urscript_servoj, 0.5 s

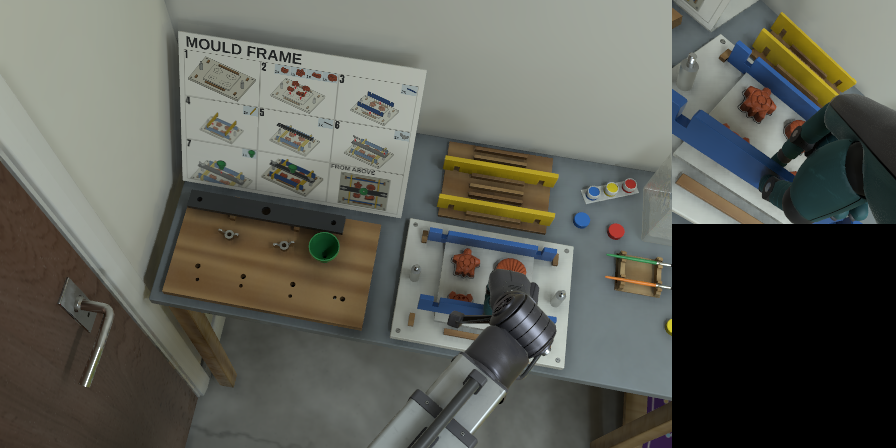R joints 32 83 60 18 -58 -36, 593 -267 79, -12 1 -99, 99 -2 -12, 0, tips 21 40 122, 22 60 122, 5 29 74, -8 27 70, -17 29 63. Torso joints 672. Base. Camera 165 -93 1318, 40 8 -92, 18 -98 -1
servoj([0.5509, 1.4508, 0.060, 0.3071, -1.0105, -0.6339])
rq_move(255)
set_thumb([0.021, 0.040, 0.122])
set_index([0.022, 0.060, 0.122])
set_middle([0.005, 0.029, 0.074])
set_ring([-0.008, 0.027, 0.070])
set_little([-0.017, 0.029, 0.063])
set_torso([0.672])
set_base([0.000, 0.000, 0.0000])

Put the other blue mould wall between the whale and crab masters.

servoj([0.5597, 1.4017, 0.057, 0.3128, -0.9739, -0.6575])
set_thumb([0.023, 0.052, 0.117])
set_index([0.021, 0.049, 0.119])
set_ring([-0.008, 0.027, 0.068])
set_little([-0.017, 0.029, 0.064])
